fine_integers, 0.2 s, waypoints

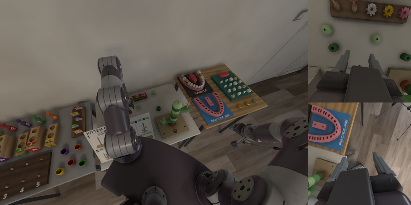R 410 -326 297, 40 -15 -90, -34 -94 1, 78. L 362 423 128, 16 12 -98, 62 -79 1, 60. Base. Head 25 57. Camera 6 30 951, 50 23 -84, 42 -91 0
40996,-32592,29724,29420,-5156,6633,7834,36238,42317,12763,-28979,-10056,-2938,5981,0,0,0,4296,9897

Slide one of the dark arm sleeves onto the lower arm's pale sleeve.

41027,-32622,29708,29413,-5159,6629,7834,29567,48893,8771,-27304,-13486,-2739,5981,-2,-20,-6,4293,9897
